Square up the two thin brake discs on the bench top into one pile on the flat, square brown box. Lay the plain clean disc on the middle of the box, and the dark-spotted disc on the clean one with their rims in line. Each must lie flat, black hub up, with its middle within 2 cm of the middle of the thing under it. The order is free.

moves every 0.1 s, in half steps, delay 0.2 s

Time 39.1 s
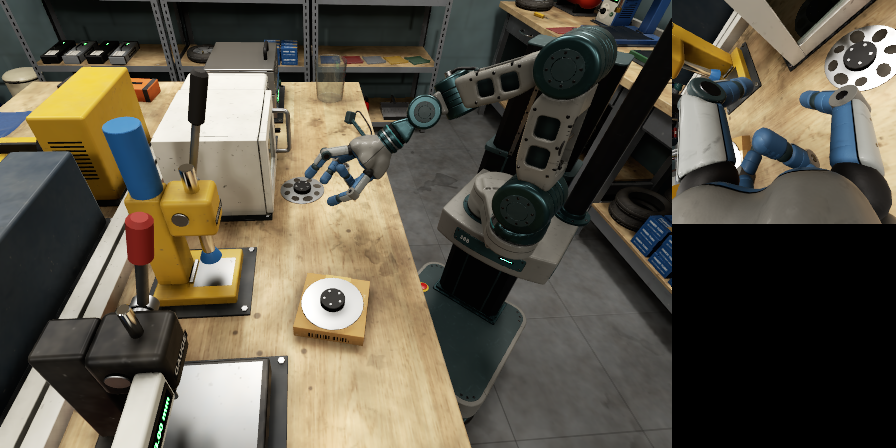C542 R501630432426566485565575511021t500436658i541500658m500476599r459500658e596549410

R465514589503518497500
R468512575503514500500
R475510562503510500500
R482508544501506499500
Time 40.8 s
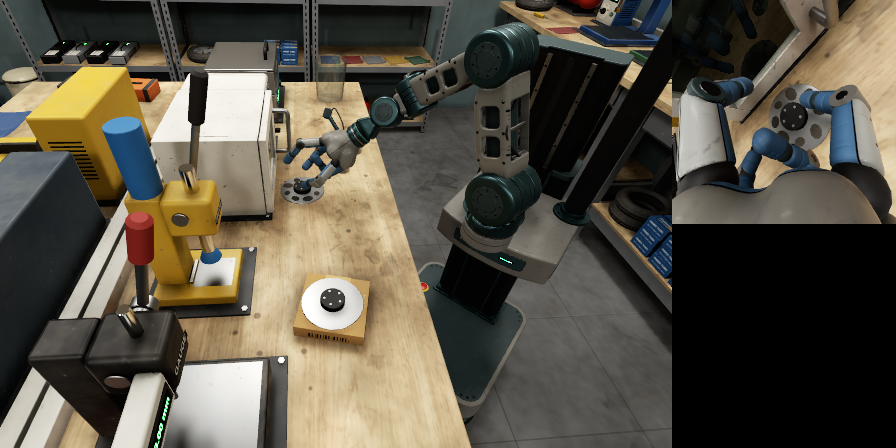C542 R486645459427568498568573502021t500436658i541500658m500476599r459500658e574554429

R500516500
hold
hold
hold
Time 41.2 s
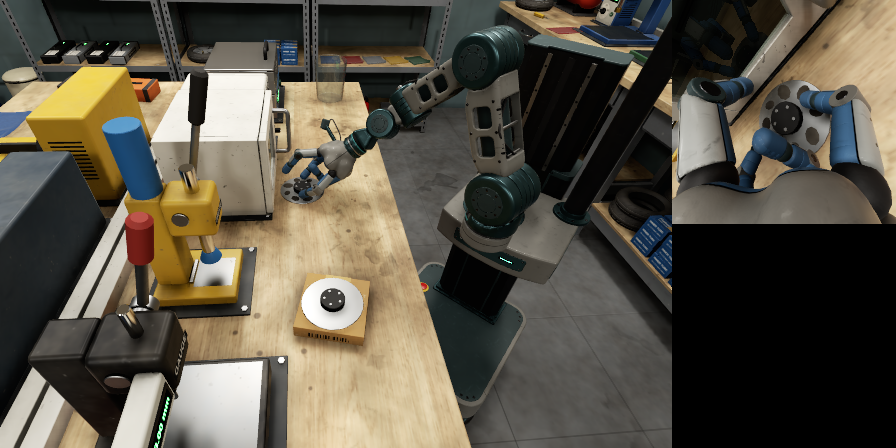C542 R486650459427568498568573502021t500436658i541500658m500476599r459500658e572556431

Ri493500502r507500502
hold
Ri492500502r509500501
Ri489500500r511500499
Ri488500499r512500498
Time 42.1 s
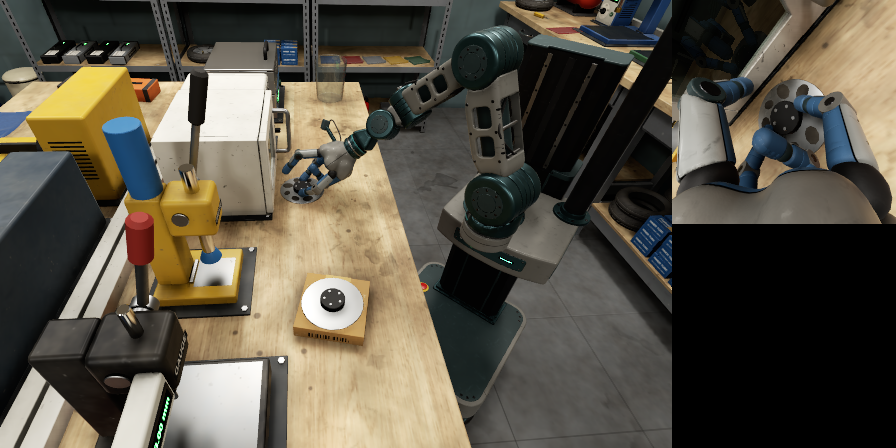C542 R486650459427568498568573502021t500436658i531500661m500476599r469500660e572556431

hold
hold
R500492500
R499482499
R499464496
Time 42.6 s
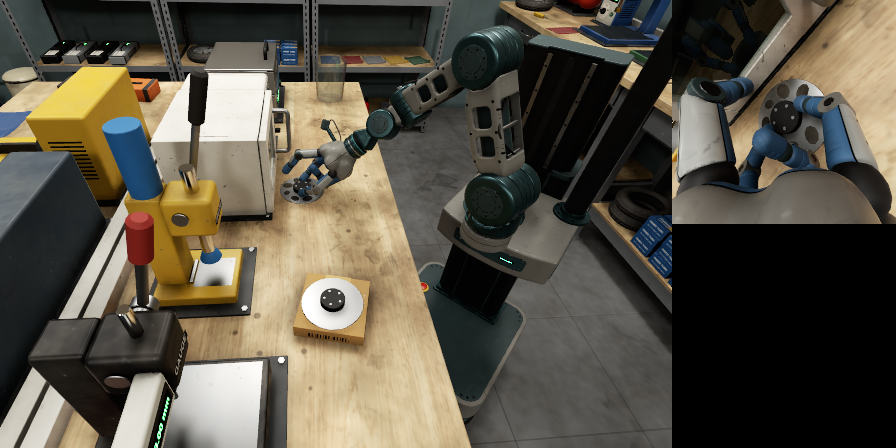C542 R486650459427568498568573502021t500436658i531500661m500476599r470500661e572555431

R501448493
R504444490
R503450489
R501460490
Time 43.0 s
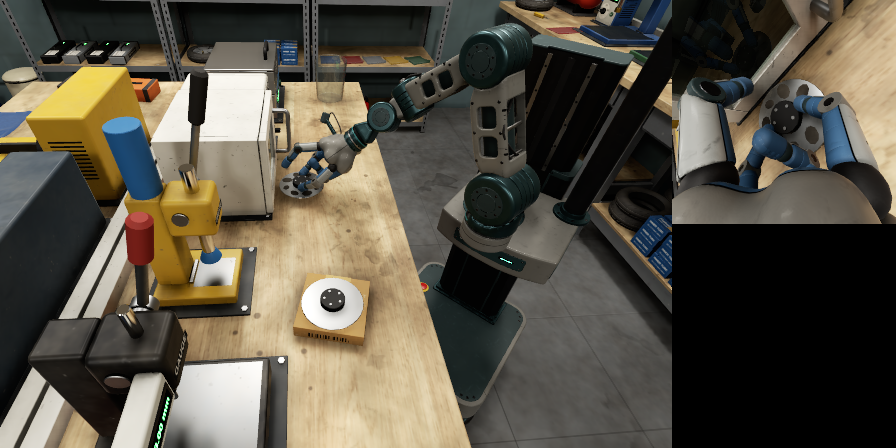C542 R486642457427568498568573502021t500436658i531500661m500476599r470500661e577552425

R501472493
R501486496
hold
hold
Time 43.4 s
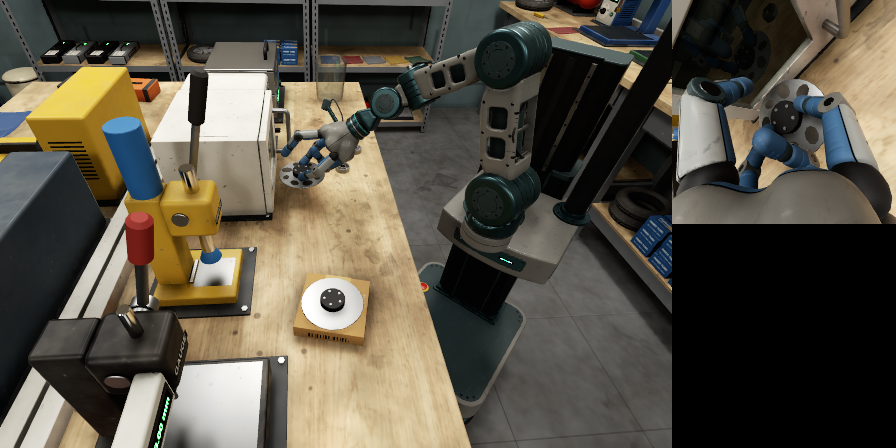C542 R486634456427568498568573502021t500436658i531500661m500476599r470500661e580551421

hold
R508494480499498501500
R518490459499494501500
R531486432500488500500
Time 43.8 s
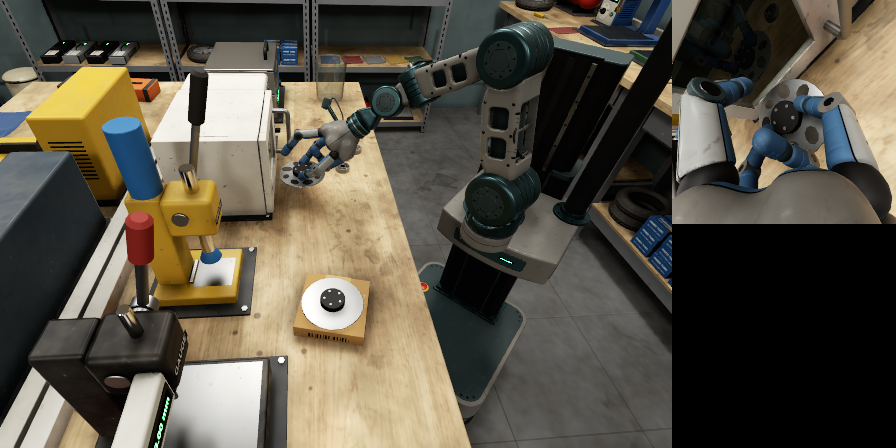C542 R487634454426568497568574502021t500436658i531500661m500476599r470500661e581551421

R536484415501484499500
R538482405500480500500
R539482401500478500500
R538482399500476500500
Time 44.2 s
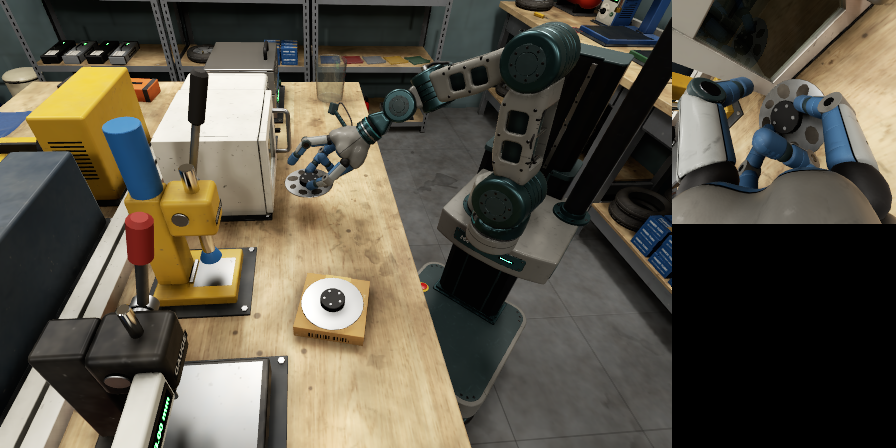C542 R494631437427568489567574510021t500436658i531500661m500476599r469500661e590549412

R535484397500474500500
R532488397499474499500
R526490397499474499500
R525494395500474500500
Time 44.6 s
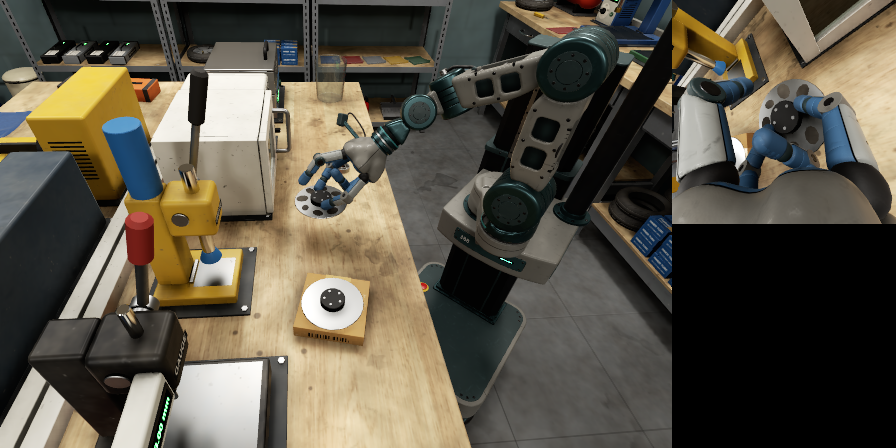C542 R501628415430568477564574522021t500436658i531500661m500476599r469500661e600549404

R521498394500474500500
R517500392500474500500
R511504392499476499500
R508510392497478500500
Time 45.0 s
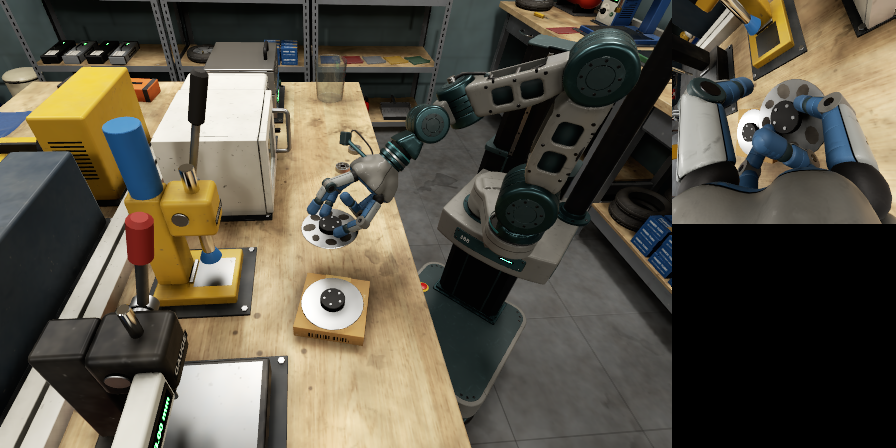C542 R506627392436568464559573534021t500436658i531500661m500476599r470500661e607549403

R505514395499482501500
R504522408500486500500
R504530425500490500500
R503536452
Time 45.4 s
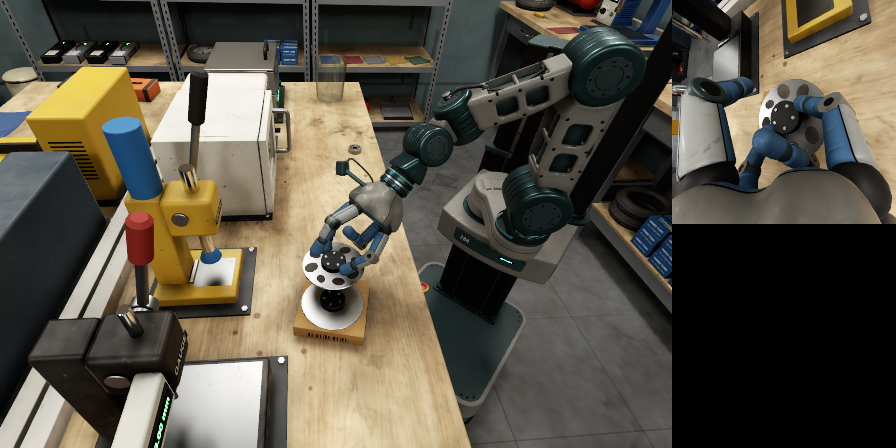C542 R507630370442568456554573541021t500436658i531500661m500476599r469500661e604549403

R501536473499498501500
R500528492
R499516499
hold
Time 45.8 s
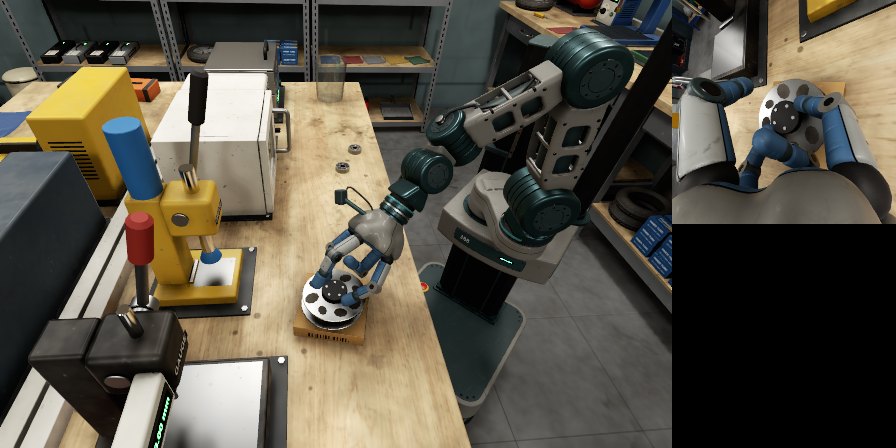C542 R507638362443568454553574542021t500436658i531500661m500476599r470500661e599549403

hold
R500500503
hold
R500500500i510500500r490500500
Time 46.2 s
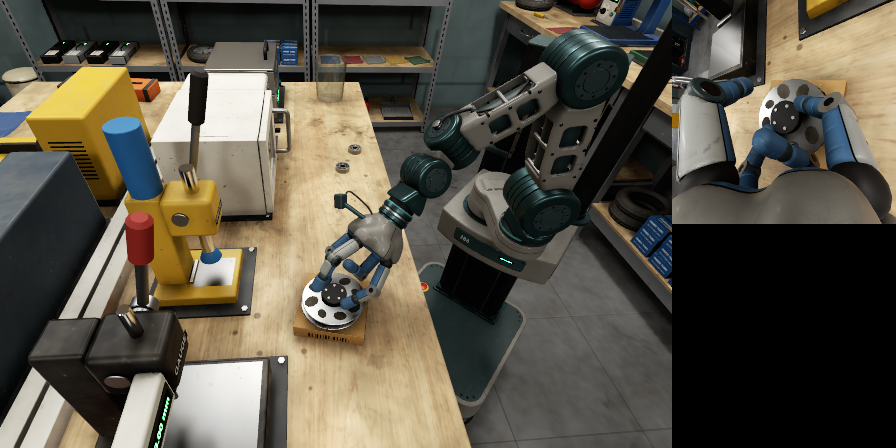C542 R507638362443568454553574542021t500436658i531500661m500476599r470500661e598549403

hold
Ri509500499r491500499
Ri508500499r492500499
Ri503500498r497500498
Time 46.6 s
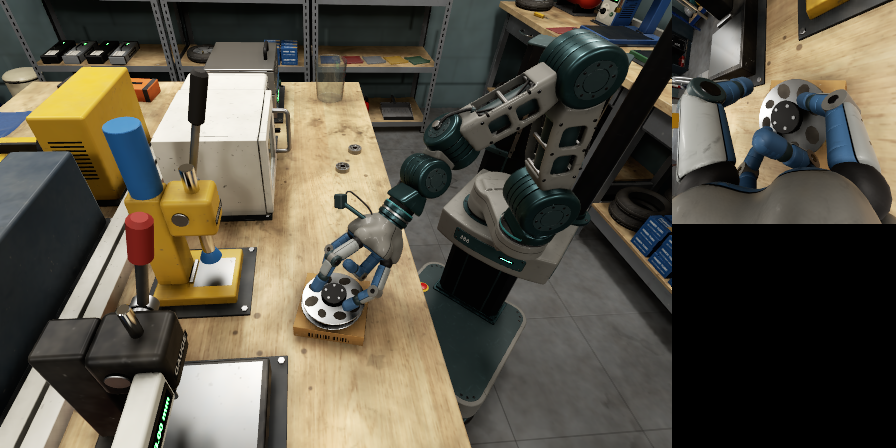C542 R507638362443568454553574542021t500436658i539500661m500476599r461500661e598549403

Ri500500498r499500498
Rr501500498
Ri499500499
Ri500500499
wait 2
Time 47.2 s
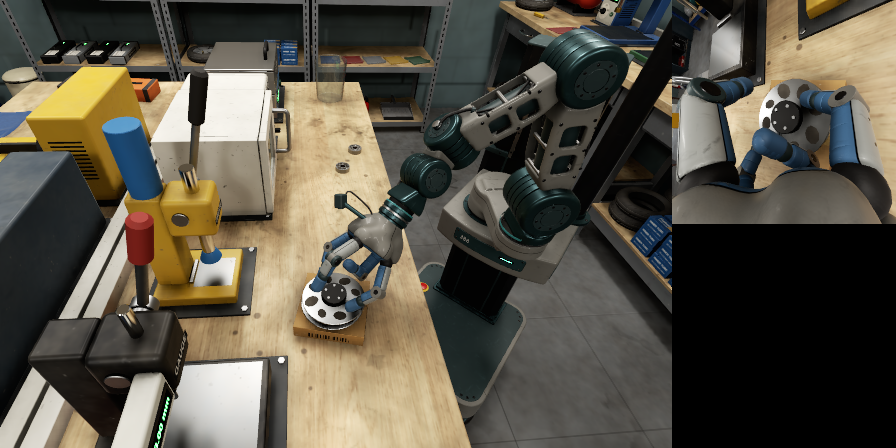C542 R507638362443568454553574542021t500436658i541500658m500476599r459500658e598549403

R503480503
R507458507
R516434513
R523422520
R530416524
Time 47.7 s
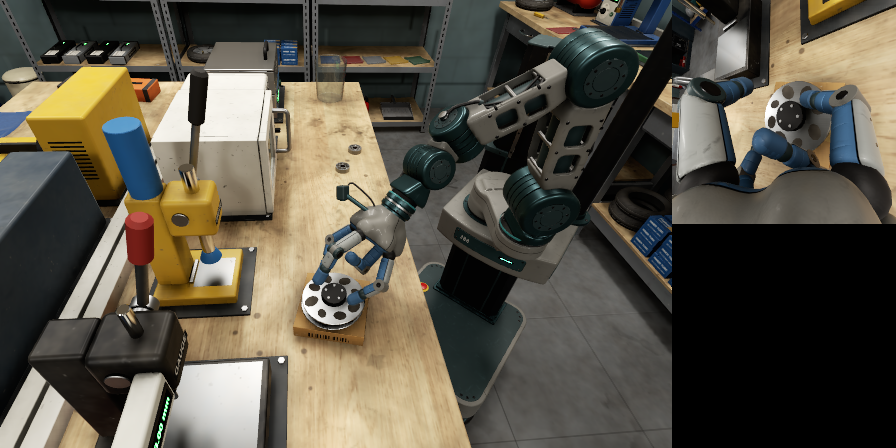C542 R509630364442567454553574542021t500436658i541500658m500476599r459500658e606549403

R531418528
R530428527
R527440524
R523454520e530502493
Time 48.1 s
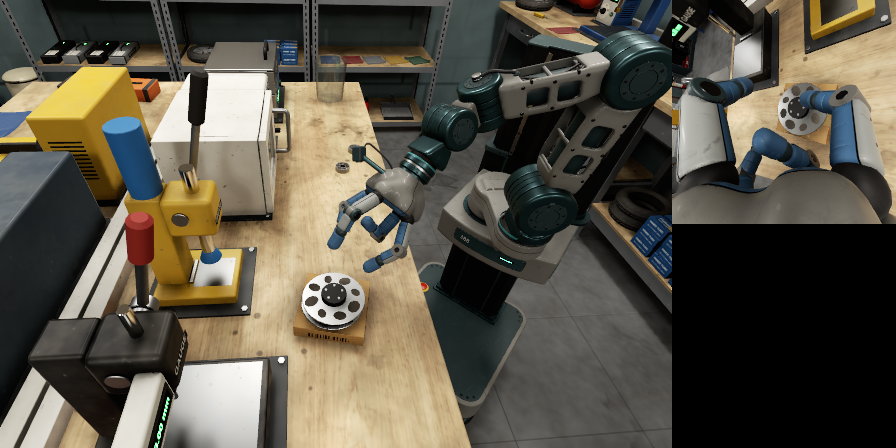C542 R516614369442567454553574542021t500436658i541500658m500476599r459500658e620550402

R518466515
R511480508
hold
hold
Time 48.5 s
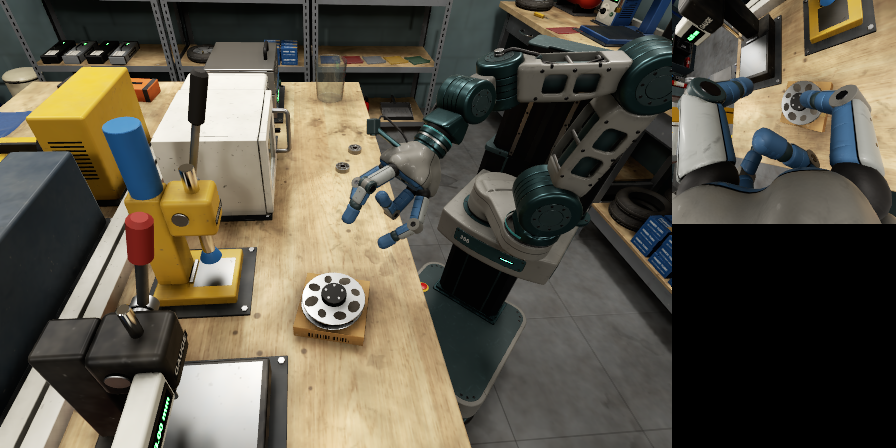C542 R520606372442567454553574542021t500436658i541500658m500476599r459500658e625550400

hold
hold
hold
hold
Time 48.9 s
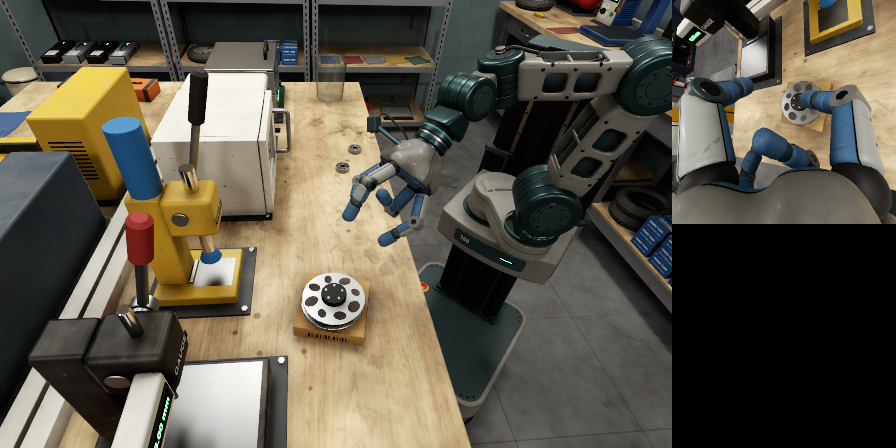C542 R520606372443568454553574542021t500436658i541500658m500476599r459500658e624550400

hold
hold
hold
hold
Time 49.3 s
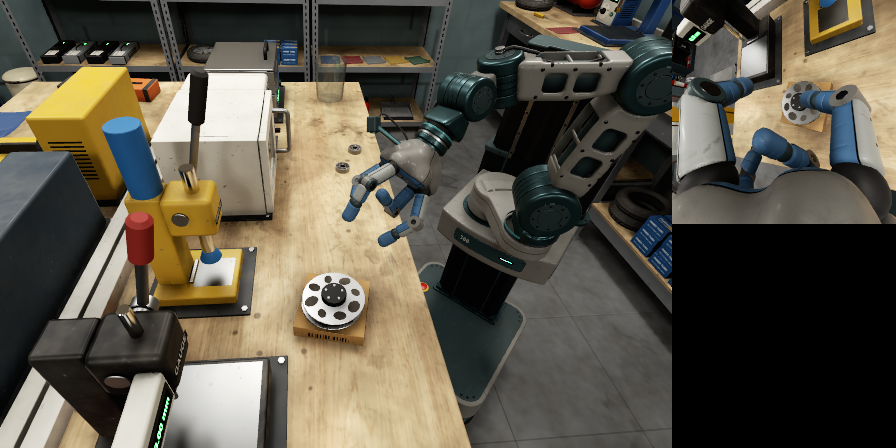C542 R520606372443568454553574542021t500436658i541500658m500476599r459500658e624550400

hold
hold
hold
hold
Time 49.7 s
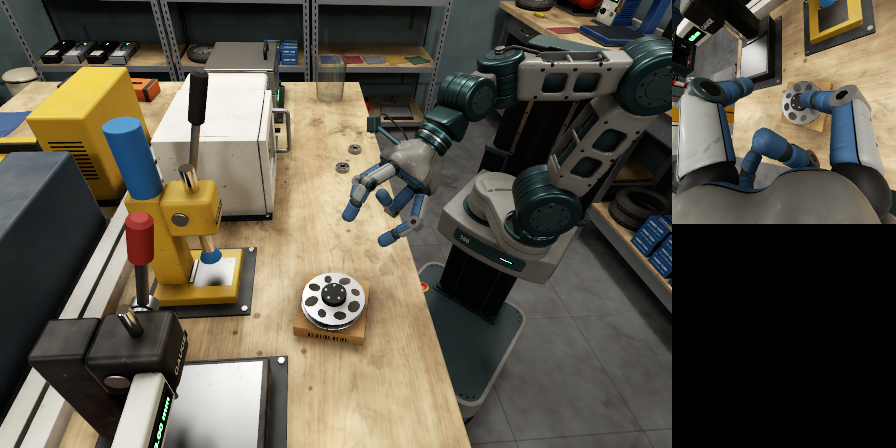C542 R520606372443568454553574542021t500436658i541500658m500476599r459500658e624550400

done
